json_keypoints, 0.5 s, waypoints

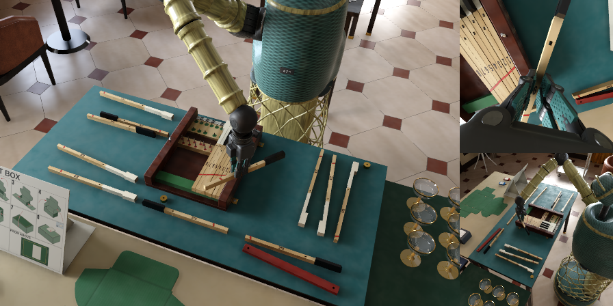R 713 -58 946, 4 -1 -100, 69 72 2, 12. Base. Camera 1642 158 2050, -66 -18 -73, -28 96 2
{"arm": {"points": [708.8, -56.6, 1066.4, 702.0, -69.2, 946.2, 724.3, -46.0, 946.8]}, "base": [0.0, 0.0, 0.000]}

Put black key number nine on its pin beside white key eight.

{"arm": {"points": [637.6, -192.5, 1056.5, 641.9, -203.5, 936.6, 645.1, -183.4, 936.6]}}
